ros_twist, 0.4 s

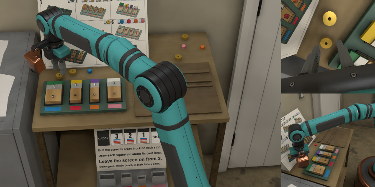R 797 279 46, 0 0 -100, -91 -41 0, 35. Camera -591 485 1211, 68 -26 -69, -37 -93 -1

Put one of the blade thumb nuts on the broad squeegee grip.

twist: {linear: {x: 0.002, y: 0.002, z: -0.001}, angular: {x: 0.00, y: 0.00, z: 0.02}}
gripper: {position: 0.035}
